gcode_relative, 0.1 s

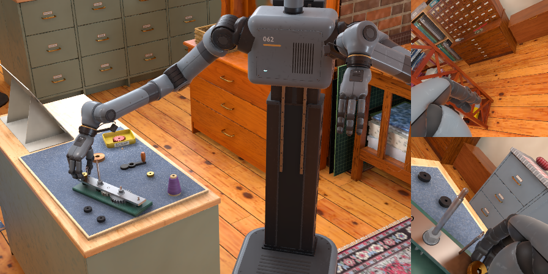R 412 -667 69, -1 -1 -100, 97 -26 -1, 23, tips 17 28 124, 25 68 125, 6 67 124, -13 40 64. L 561 216 436, 0 1 -100, -100 1 0, 96, tips 17 13 122, 29 -106 123, 6 -107 125, -18 -107 121. Base. Camera 1976 254 1094, -85 -26 -45, -27 96 -3

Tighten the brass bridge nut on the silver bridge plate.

T1 G91 G1 X0.3 Y-0.9 Z0.1 A0.1 B0.1 C3.4 S18.2
T1 M100 (thumb) 0.1 1.4 -0.9
T1 M100 (index) -0.2 2.3 0.1
T1 M100 (middle) 0.0 1.5 0.1
